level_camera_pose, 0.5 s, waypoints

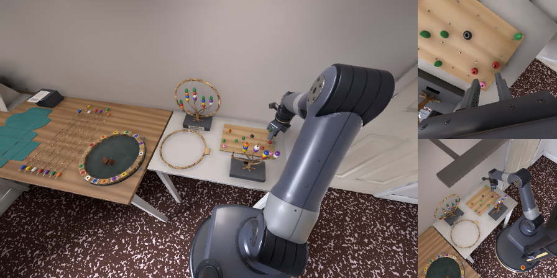R 330 613 468, -1 100 -1, 79 1 61, 32. Base. Camera 714, 0 81 59, 100 0 0
R582653367499600499579501561032 B500500500

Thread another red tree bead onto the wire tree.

R587661371500600500583500556032
